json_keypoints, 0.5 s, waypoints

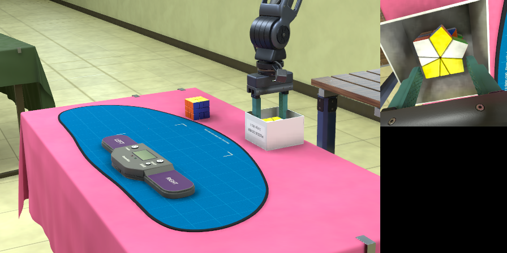R 70 575 58, 0 0 -100, -1 100 0, 65. Camera -1279 1404 532, 87 -39 -30, -42 -91 -3
{"arm": {"points": [70.4, 575.3, 177.8, 70.6, 532.1, 57.9, 69.8, 617.6, 57.6]}}

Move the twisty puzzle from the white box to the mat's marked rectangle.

{"arm": {"points": [70.4, 575.3, 171.1, 70.4, 541.8, 51.1, 69.8, 608.3, 51.0]}}
